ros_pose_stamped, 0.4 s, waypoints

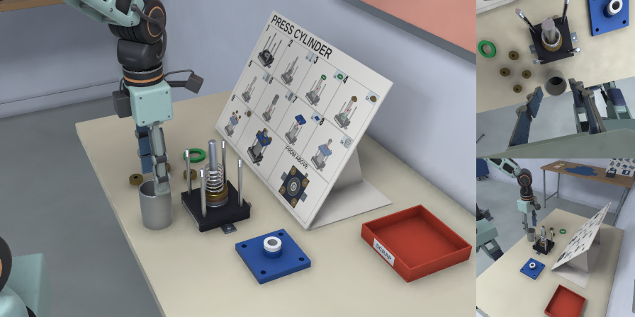R 287 297 907, 0 0 -100, 22 -97 0, 66. Base. Camera 256 -566 1474, 17 83 -54, 98 -21 -1
pose: {position: {x: 0.2868, y: 0.2970, z: 0.9071}, orientation: {x: -0.994, y: -0.113, z: -0.001, w: 0.002}}
gripper: {position: 0.0659}
base: {forward: 0.0000, left: 0.0000, turn_left: 0.000}

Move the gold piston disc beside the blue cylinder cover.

pose: {position: {x: 0.3440, y: 0.2986, z: 0.9768}, orientation: {x: -0.994, y: -0.113, z: 0.000, w: 0.002}}
gripper: {position: 0.0617}
base: {forward: 0.0000, left: 0.0002, turn_left: 0.000}
